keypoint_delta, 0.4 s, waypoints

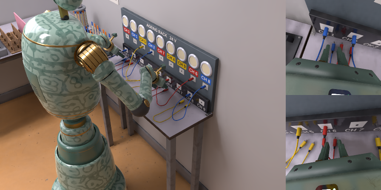R 64 1104 1541, 44 76 47, 73 0 -68, 27. L -203 1102 1915, 51 76 39, 61 0 -79, 24. Base. Camera 1149, -3 60 80, 100 5 0

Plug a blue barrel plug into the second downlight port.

R491514515531501479511501474 L503508502500499502500499501 B500500500
